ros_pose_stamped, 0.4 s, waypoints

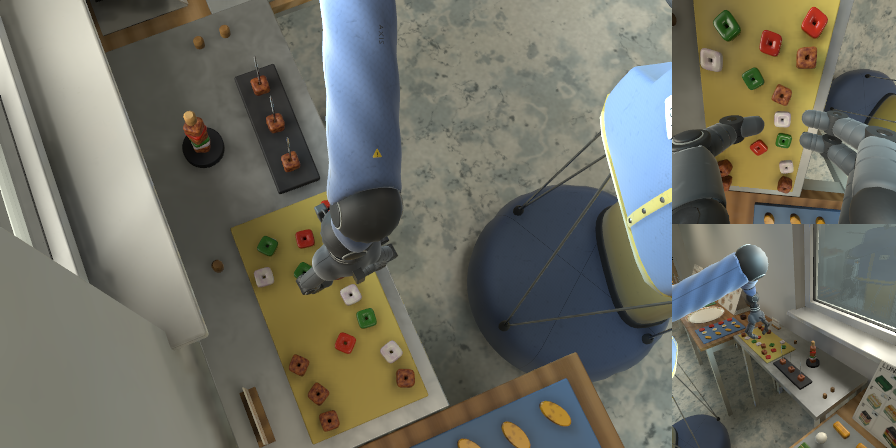R 658 52 95, 0 -1 -100, -95 -32 0, 44, tips 0 -36 164, 15 30 160, -15 31 160. Base. Camera 717 325 1342, -4 -28 -96, -99 15 0
pose: {position: {x: 0.6575, y: 0.0522, z: 0.0955}, orientation: {x: 0.812, y: -0.584, z: 0.003, w: 0.002}}
gripper: {position: 0.0439}
thumb: {thumb_x: 0.0000, thumb_y: -0.0360, thumb_z: 0.1643}
index: {index_x: 0.0152, index_y: 0.0300, index_z: 0.1598}
middle: {middle_x: -0.0152, middle_y: 0.0308, middle_z: 0.1599}
base: {forward: 0.0000, left: 0.0000, turn_left: 0.000}

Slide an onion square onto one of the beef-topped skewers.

pose: {position: {x: 0.6497, y: 0.0794, z: 0.0695}, orientation: {x: 0.814, y: -0.580, z: 0.000, w: -0.002}}
gripper: {position: 0.0410}
thumb: {thumb_x: 0.0000, thumb_y: -0.0353, thumb_z: 0.1601}
index: {index_x: 0.0152, index_y: 0.0291, index_z: 0.1601}
middle: {middle_x: -0.0152, middle_y: 0.0305, middle_z: 0.1604}
base: {forward: -0.0002, left: 0.0001, turn_left: 0.000}
